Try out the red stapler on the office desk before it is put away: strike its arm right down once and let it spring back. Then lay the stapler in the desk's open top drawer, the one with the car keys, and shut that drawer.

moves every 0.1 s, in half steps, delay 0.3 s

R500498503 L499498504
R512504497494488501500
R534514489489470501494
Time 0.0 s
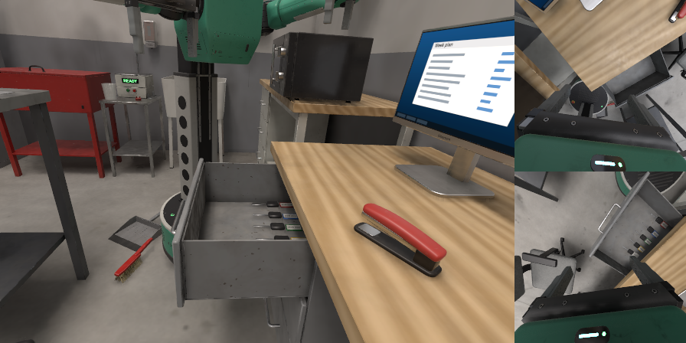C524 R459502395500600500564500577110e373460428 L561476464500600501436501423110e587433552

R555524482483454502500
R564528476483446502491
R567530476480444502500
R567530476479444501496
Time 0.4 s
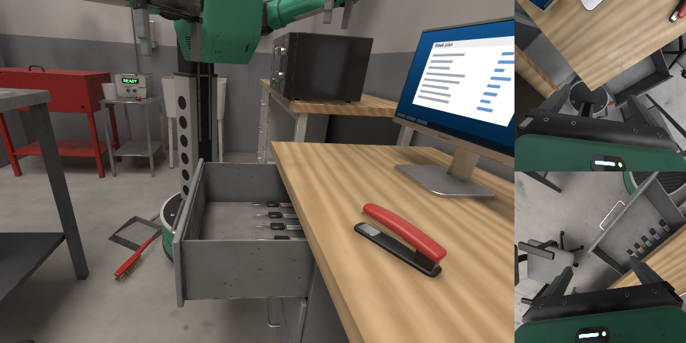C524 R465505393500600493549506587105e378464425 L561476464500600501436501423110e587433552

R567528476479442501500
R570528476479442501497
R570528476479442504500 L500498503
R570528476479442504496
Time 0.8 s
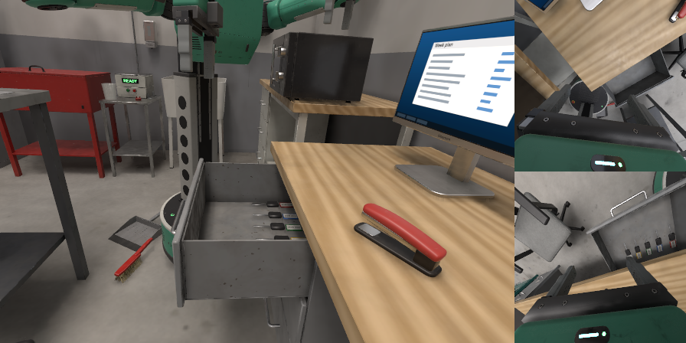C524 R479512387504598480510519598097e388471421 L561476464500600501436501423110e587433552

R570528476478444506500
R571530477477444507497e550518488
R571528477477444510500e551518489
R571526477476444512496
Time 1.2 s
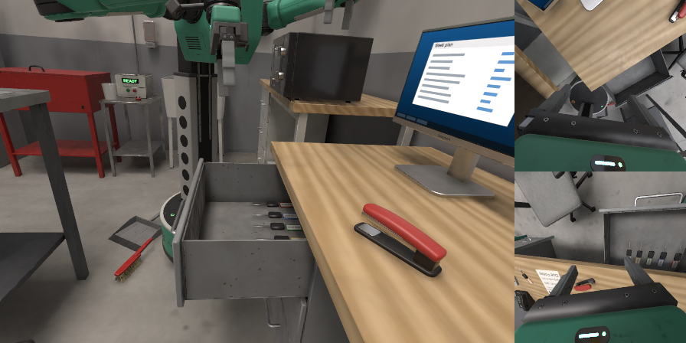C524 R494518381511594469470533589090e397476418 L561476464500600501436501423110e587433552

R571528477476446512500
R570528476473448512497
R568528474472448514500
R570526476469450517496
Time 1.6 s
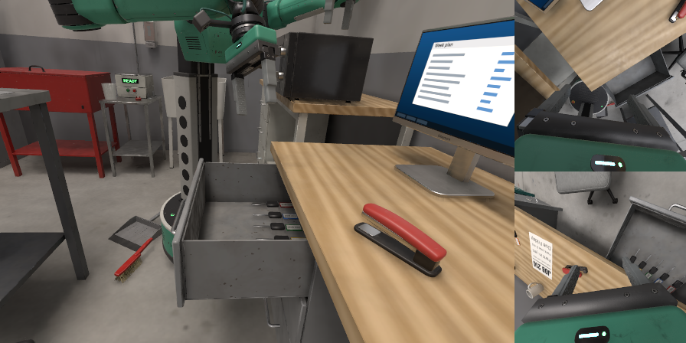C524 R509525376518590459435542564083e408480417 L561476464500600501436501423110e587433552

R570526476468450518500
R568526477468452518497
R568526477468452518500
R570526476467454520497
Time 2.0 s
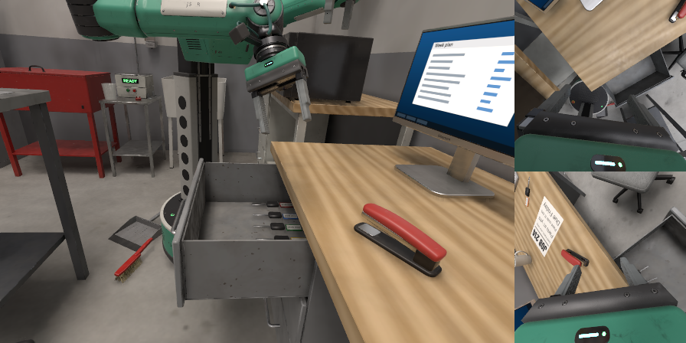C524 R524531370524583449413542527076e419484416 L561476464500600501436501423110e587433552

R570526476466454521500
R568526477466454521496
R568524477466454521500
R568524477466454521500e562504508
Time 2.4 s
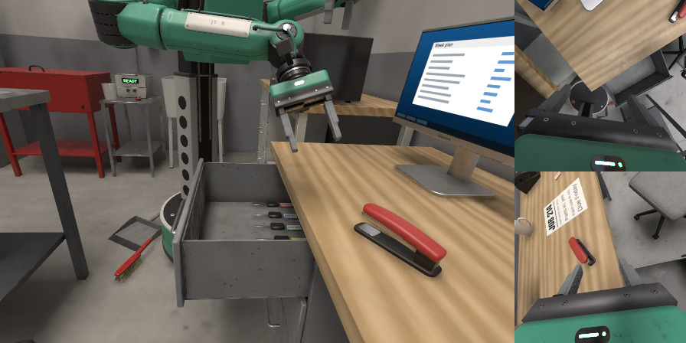C524 R538538364531574440405529487070e430486416 L561476464500600501436501423110e587433552

R563522481468458518500e558500507
R552518485473466515500
R533510490483478509500
R514502498492490504497
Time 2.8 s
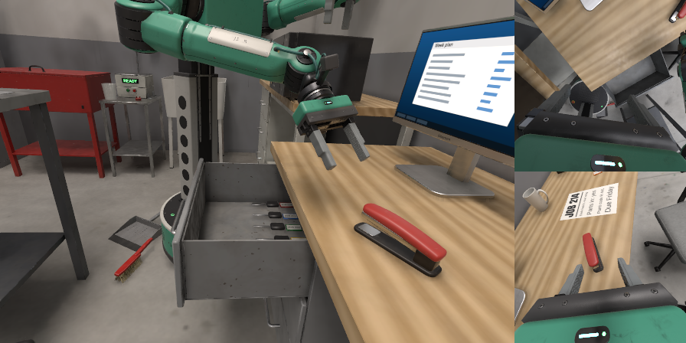C524 R552543360541565435412508453066e442487418 L561476464500600501436501423110e587433552

R500498500499498502497
R498496503
hold
hold
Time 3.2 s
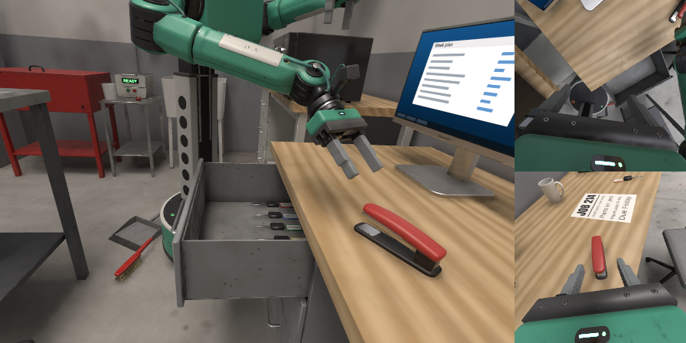C524 R557545358544562435417499444063e445487418 L561476464500600501436501423110e587433552

hold
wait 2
R498496506
hold
hold
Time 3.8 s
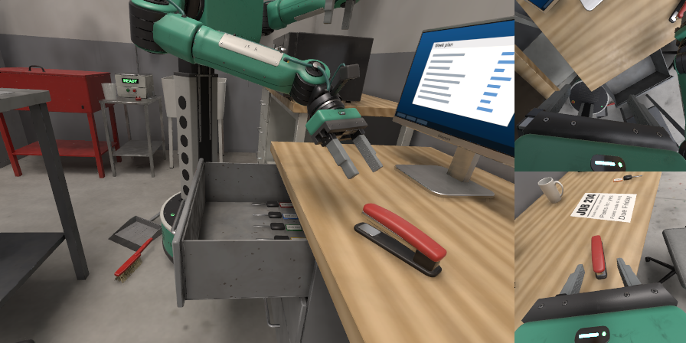C524 R557545358544562435417500444063e445487418 L561476464500600501436501423110e587433552

R499496502
hold
R503500500498500499460
R516514489498500499460
R530530480500500500460
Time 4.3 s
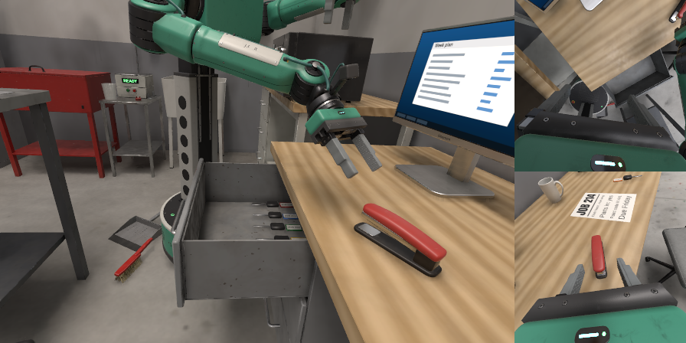C524 R557545358544562435417500444063e445487418 L561476464500600501436501423110e587433552

R533544480500500500462
R525552484
R511554493
R503548500
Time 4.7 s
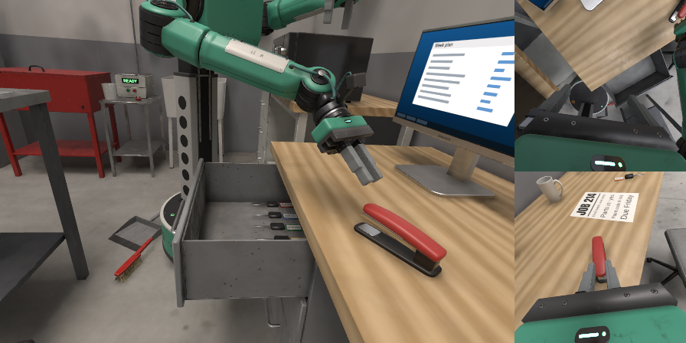C524 R562551354544562435417500444000e453490421 L561476464500600501436501423110e587433552

R498544503
R496544505
R499540504
R500538503
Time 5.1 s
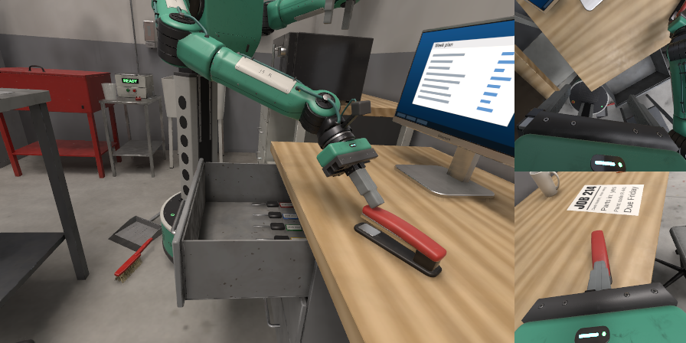C524 R563560353545561434417500444000e458495425 L561476464500600501436501423110e587433551

R500538503503500502500
R500544503 L502502497
hold
hold
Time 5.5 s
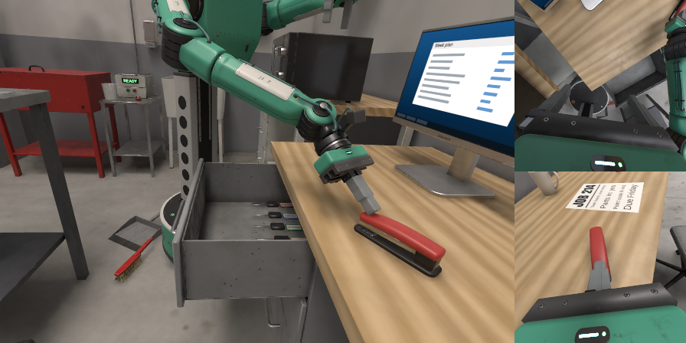C524 R563562353545560433417500444000e460497426 L560475465500600501436501423110e587433551

R500546503
R500550503
R500556503
hold
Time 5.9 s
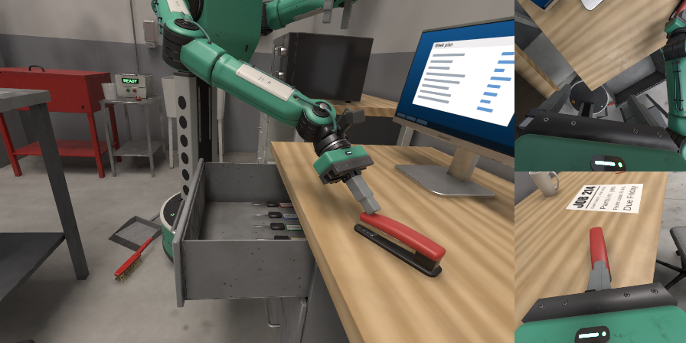C524 R563562353545559433417500444000e460497426 L560476465500600501436500423110e587434551

hold
hold
R502530501
R502504501508500506540
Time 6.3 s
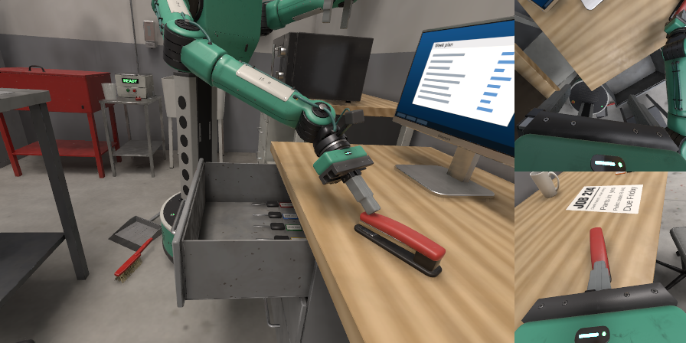C524 R563562353545558432417500444000e460498427 L560475465500600500436500423110e587434551

R503472500506498505540
R508446496504498501540
R511450489503500502540
R516458479502500501535
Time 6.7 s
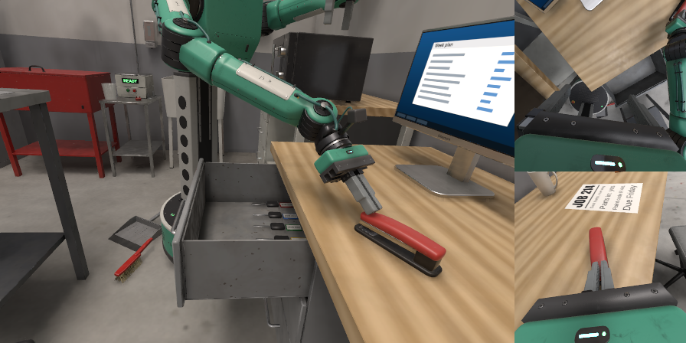C524 R563560353544560434417500444028e458495425 L561476463500600501436501423110e587434551

R510478487 L499496507
R501492496 L499498504
R499496502 L500500503
hold
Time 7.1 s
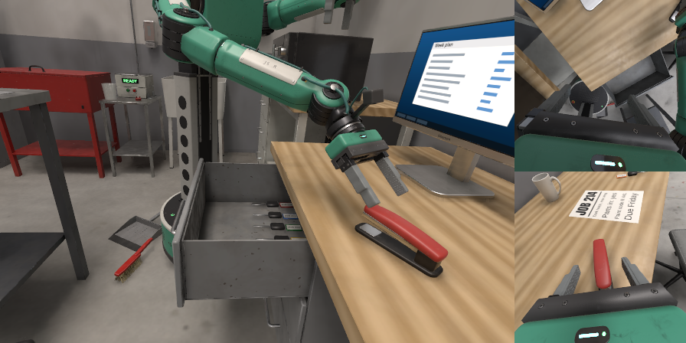C524 R566553349544562435417500444080e461491424 L561476464500600501436501423110e587433551

hold
hold
R501498506 L499498504
R501498506
hold
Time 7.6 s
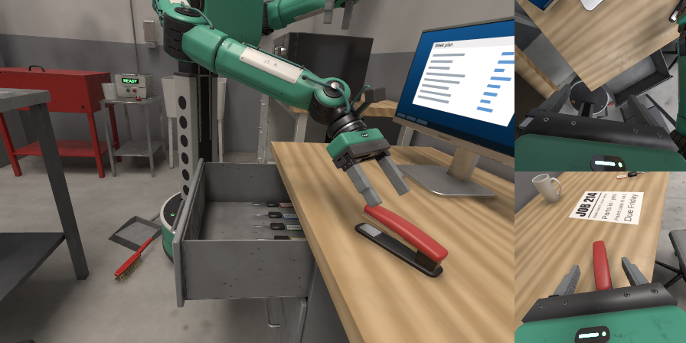C524 R566553349544562435417500444080e461491424 L561476464500600501436501423110e587433551

R499498504
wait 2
R504518498
R506538495
R506548495
R504542495
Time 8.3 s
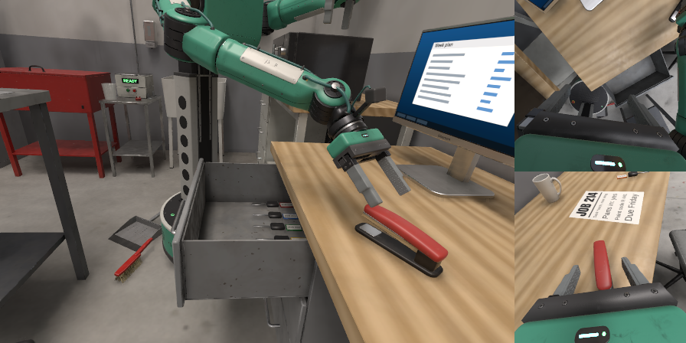C524 R567554349544562435417500444080e463491425 L561476464500600501436501423110e587433551

R503534500
R500528503
R496516505
hold
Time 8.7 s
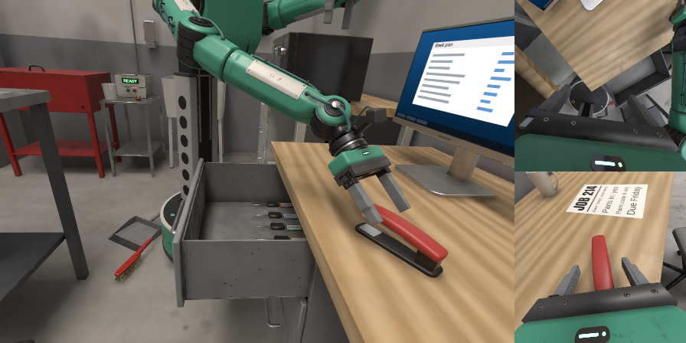C524 R568564347544562435417500444080e470496430 L561476464500600501436501423110e587433551

hold
R499496504500500500460
R499496504500500500460
R498496506498500499460
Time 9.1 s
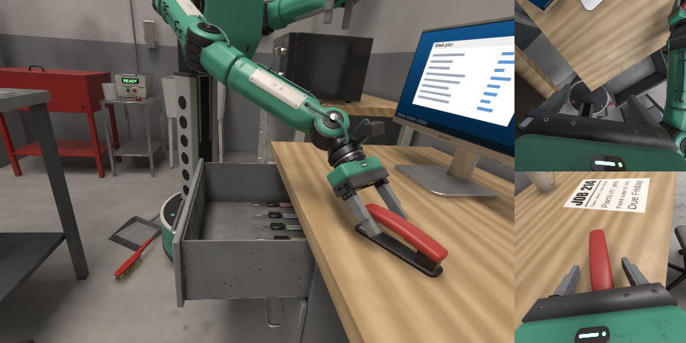C524 R568566347544562435417500444080e471497431 L561476464500600501436501423110e587433551

R498496506498500499460
R496496505500500500460
hold
R498492503
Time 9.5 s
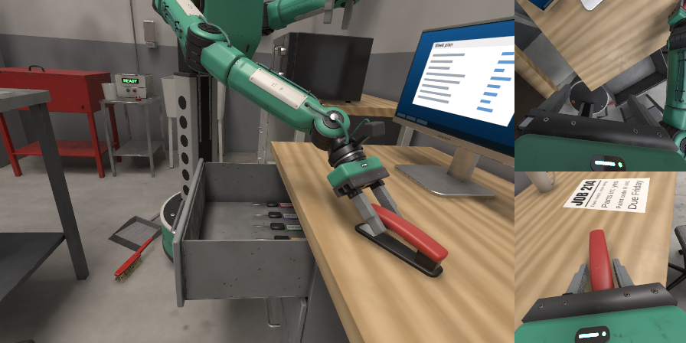C524 R568566347544561435417500444037e471497431 L561476464500600501436501423110e587433551

R496478505
R495458506
R491444511
R487442517
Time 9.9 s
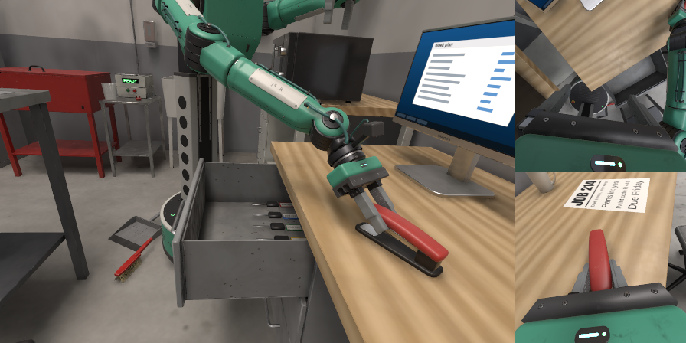C524 R568566347544562435417500444035e471497431 L561476464500600501436501423110e587433551

R485448519
R487458517
R490476513
hold
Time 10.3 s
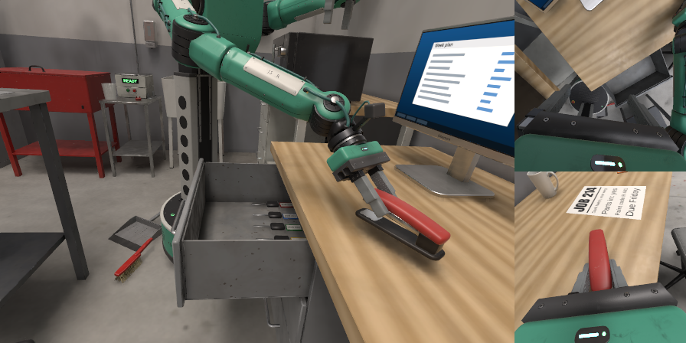C524 R566555349544562435417500444035e461492425 L561476464500600501436501423110e587433552

hold
R500496503
R495494506498502499500
R476494522500508500500
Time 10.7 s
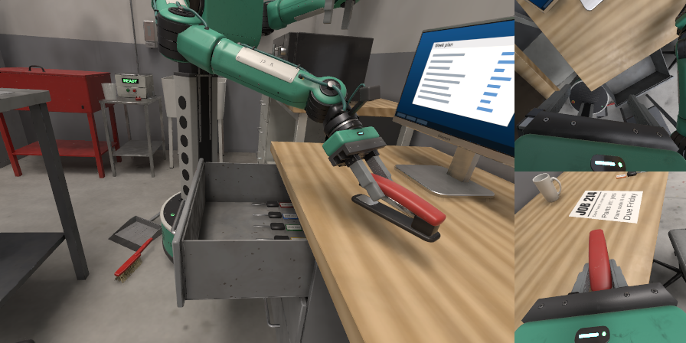C524 R564552350544562435417500444035e458491423 L561476464500600501436501423110e587433552

R449494539500516500500e457500487
R424494555500522500500
R411492565502526501500
R405494570502528501500
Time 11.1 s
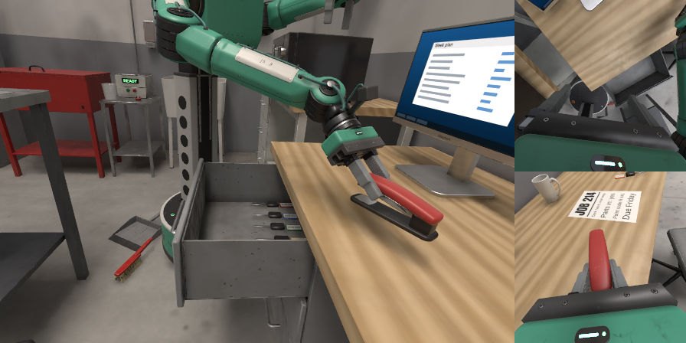C524 R561552353541562434415500447035e453491421 L561476464500600501436501423110e587433551

R406494572502530501500
R404498572502530501500
R405498570500530500500
R404502572500530500500
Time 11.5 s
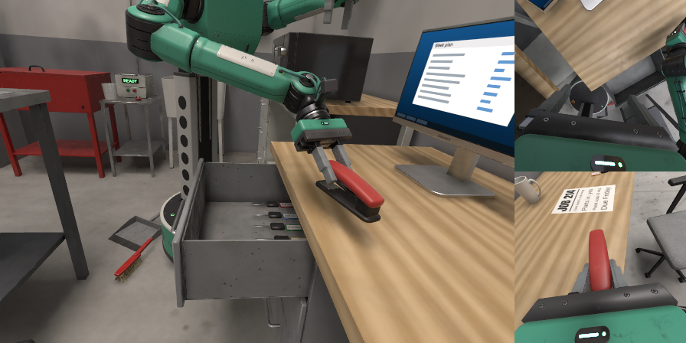C524 R543551366528563428407500464035e437492419 L561476464500600501436501423110e587433552

R405502570499530502500
R405504570499530502500e465506503
R405508570497530500500
R406520572497530500500
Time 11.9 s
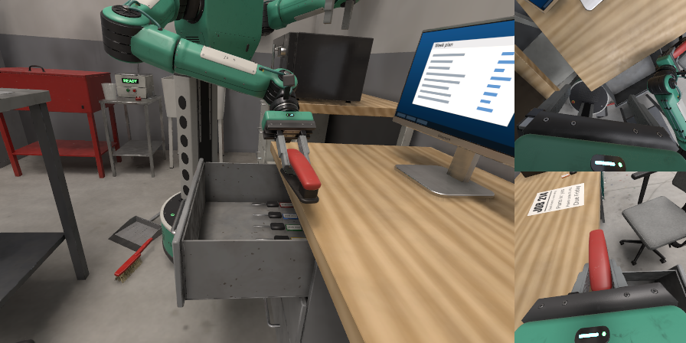C524 R524552380513564424401501484035e426494419 L561476464500600501436501423110e587433551

R412536568496528502500
R425558558496524502500
R443578544497518500500
R464594530499512502500
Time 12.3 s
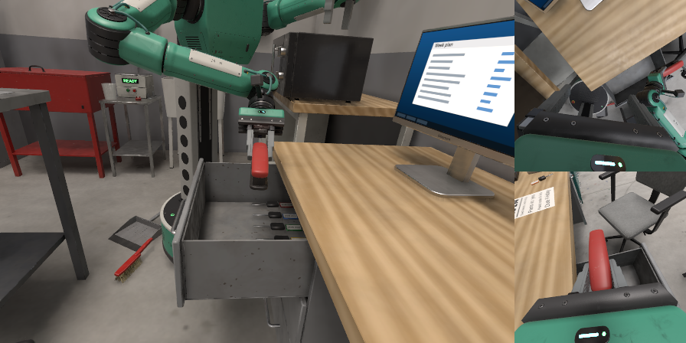C524 R505555394496563422400501505035e418497421 L561476464500600501436501423110e587433551

R479602517
R491604508500502500500e524542521
R496604505
R499602504
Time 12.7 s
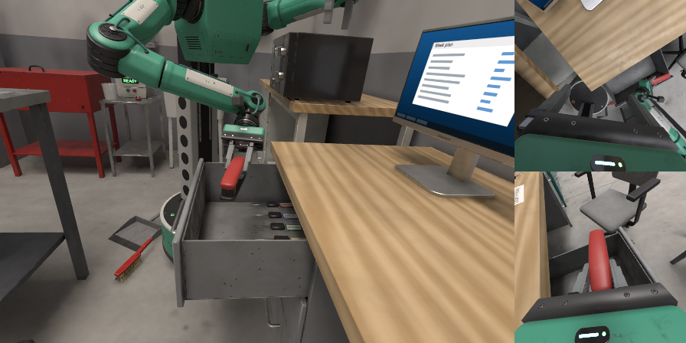C524 R494573402487562422401500517035e418506425 L561476464500600501436501423110e587433551

R499604504
R499604504
R500602503
R499592504
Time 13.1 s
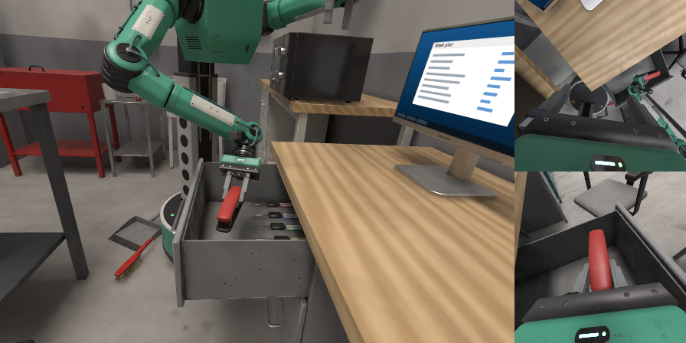C524 R494595402487562423401500517035e423515430 L561476464500600501436501423110e587433551

R499580504
R500558503
R500538503
R500528503
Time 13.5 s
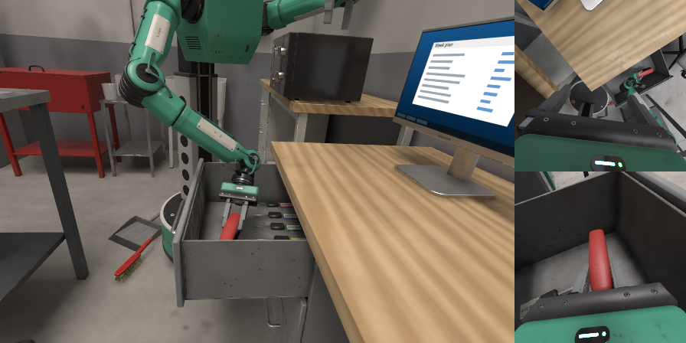C524 R494616402487562423401500517035e430524438 L561476464500600501436501423110e587433551

R500524503e523510513
R499514502e518506506
hold
R500498503500500500500
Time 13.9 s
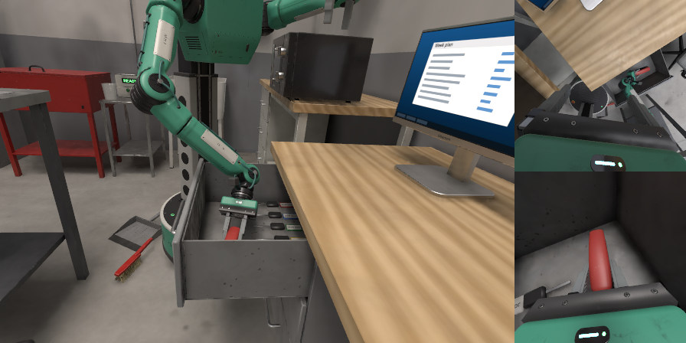C524 R494626402487562423401500517035e434528442 L561476464500600501436501423110e587433551

hold
R500498503500500500527
hold
hold
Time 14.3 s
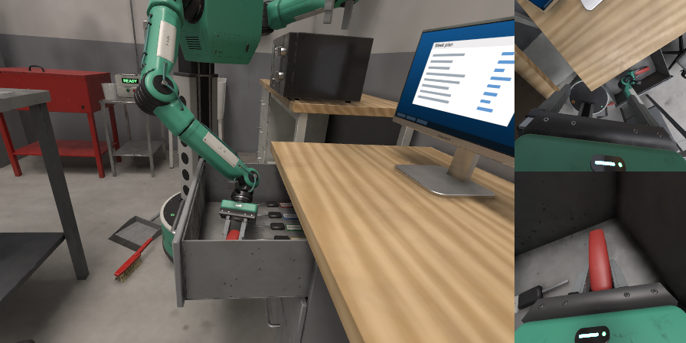C524 R494627402487561422401500517035e434528442 L561476464500600501436501423110e587433551

hold
R499492502
R499466502
R499436502500500500496
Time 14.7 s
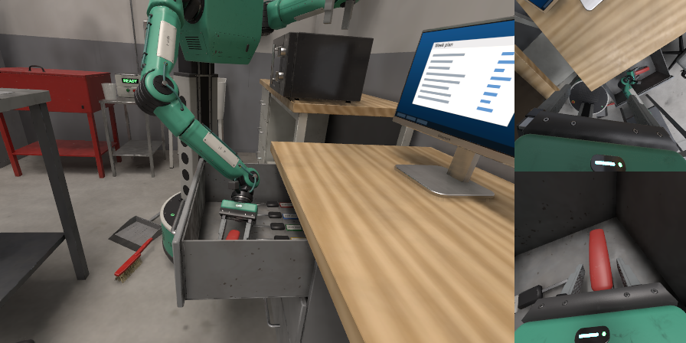C524 R494627402487561422401500517062e435528442 L561476464500600501436501423110e587433551

R500410500
R499398502500500500490
R500386500
R500382500499500502493
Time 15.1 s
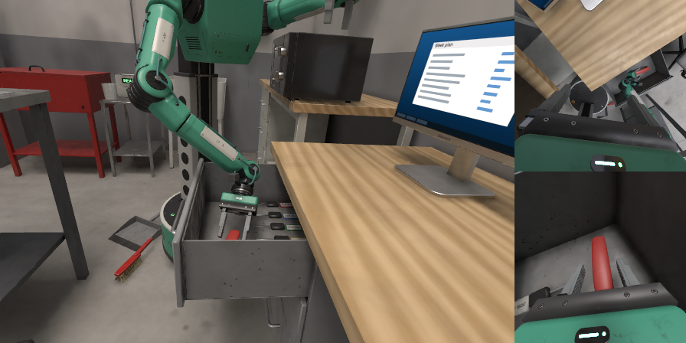C524 R494616402487562422401500517058e429523437 L561476464500600501436501423110e587433551

R499380502e473446464
R493382502503500500487
R469400511516496495500
R440424522530490490487
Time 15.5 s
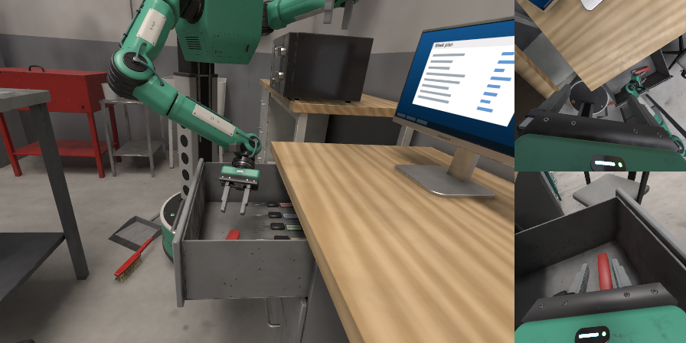C524 R494592402487562422401500516044e422513429 L561476464500600501436501423110e587433551

R411460533543484487500
R395490540549480485492
R390504544553480483500
R390508547553480483491
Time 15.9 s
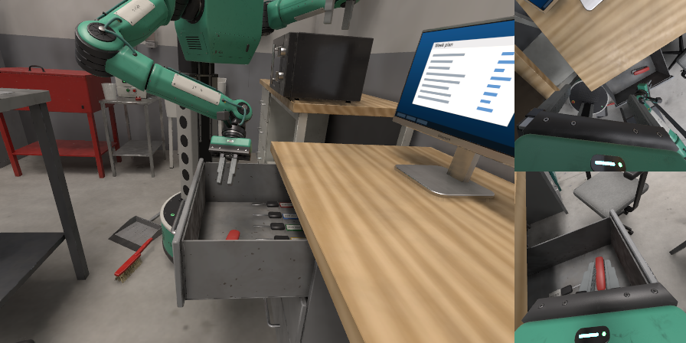C524 R483577406496576435401503510018e402497424 L561476464500600501436501423110e587433551

R395516548553478483500
R400532544552480482500
R417560529543484483500
R435586515533488487500
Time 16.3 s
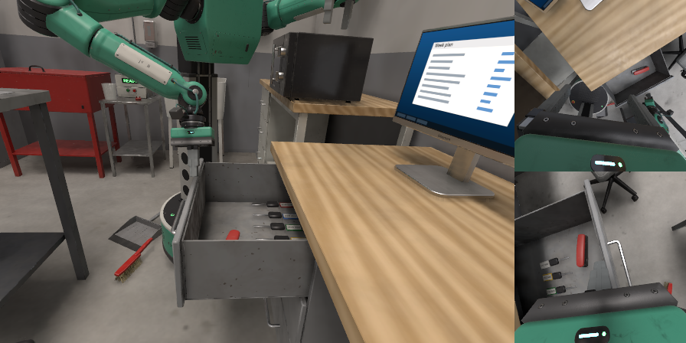C524 R459579416515595472401515496000e377476428 L561476464500600501436501423110e587433552

R451604508526490490500
R464606505521492493500
R474598505515494494500
R484584505508496496500e539552489
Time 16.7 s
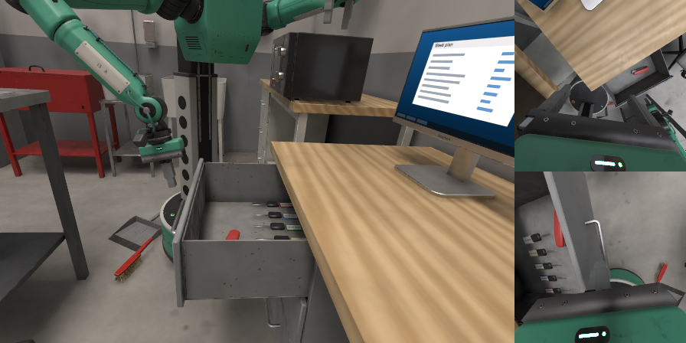C524 R447595419525597494403524492000e372472430 L561476464500600501436501423110e587433551

R495570504e536548493
R503554502500498500500
R502530504
hold
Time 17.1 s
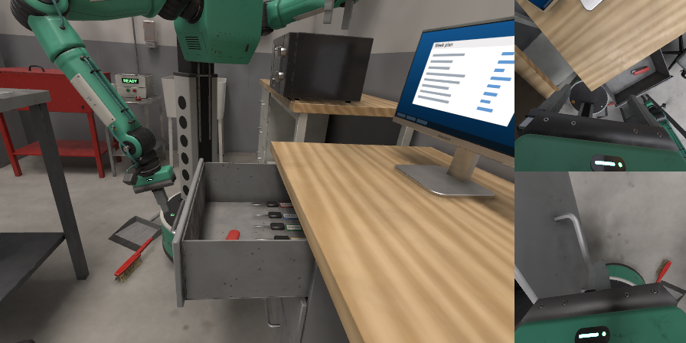C524 R443615419528596502404528491000e379483428 L561476464500600501436501423110e587433552

R499498502
hold
R500498503
hold
R502496501
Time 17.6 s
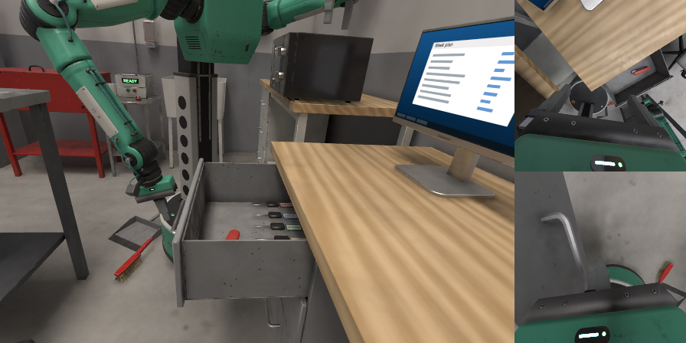C524 R443618419527596503404528491000e380486428 L561476464500600501436501423110e587433552

R500496500
hold
hold
hold
R518498503
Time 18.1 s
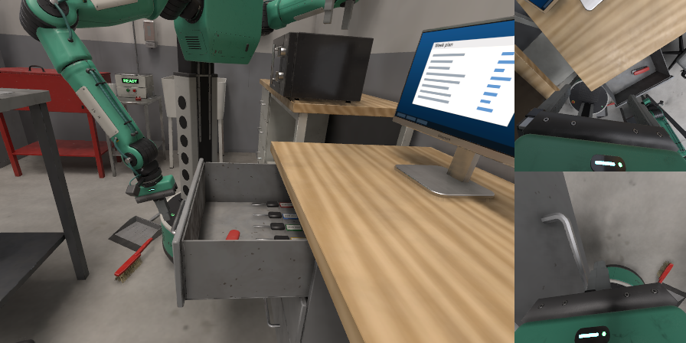C524 R444618419527596503404527491000e380486428 L561476464500600501436501423110e587433552

R534498506
R545498507
R549498508500500497500
R571498510502500491500
R594498512501500486500
